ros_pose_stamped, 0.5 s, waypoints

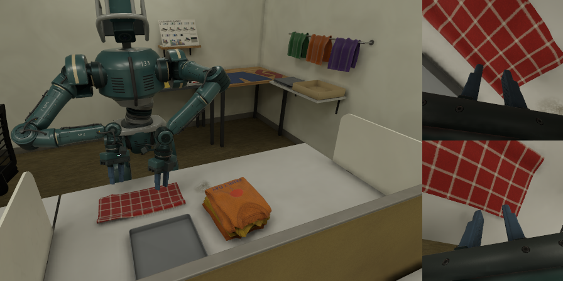R 334 -132 80, 35 -10 -93, 52 -81 28, 32. L 430 34 78, 14 -16 -98, -55 81 -21, 31. Base. Camera 1276 -63 706, -83 31 -46, 35 94 0
right_pose: {position: {x: 0.3340, y: -0.1325, z: 0.0800}, orientation: {x: 0.938, y: 0.293, z: 0.153, w: 0.103}}
right_gripper: {position: 0.0316}
left_pose: {position: {x: 0.4296, y: 0.0344, z: 0.0779}, orientation: {x: -0.292, y: 0.950, z: -0.098, w: 0.041}}
left_gripper: {position: 0.0315}
base: {forward: 0.0000, left: 0.0000, turn_left: 0.000}

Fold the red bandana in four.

right_pose: {position: {x: 0.3448, y: -0.0583, z: 0.0610}, orientation: {x: 0.994, y: 0.048, z: 0.097, w: 0.014}}
left_pose: {position: {x: 0.4579, y: -0.0419, z: 0.0583}, orientation: {x: -0.037, y: 0.997, z: -0.013, w: -0.073}}
base: {forward: 0.0000, left: 0.0001, turn_left: 0.000}
